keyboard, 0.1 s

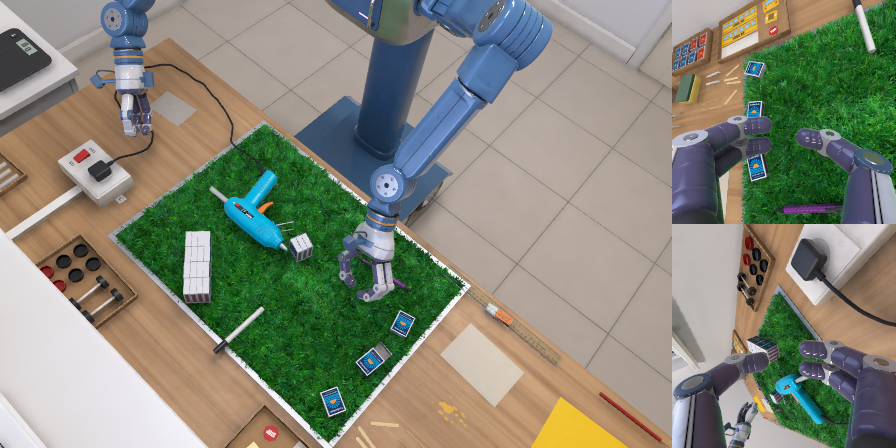R -322 1011 784, 10 67 -73, 3 74 68, 29, tips 0 -24 130, 12 23 131, -12 23 131. L 151 1039 455, -19 78 -60, -60 39 70, 24, tips 0 21 129, 12 -20 130, -12 -20 130. Camera 1141, 9 86 50, 99 -10 0

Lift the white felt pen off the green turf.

L> a1 r1 s2
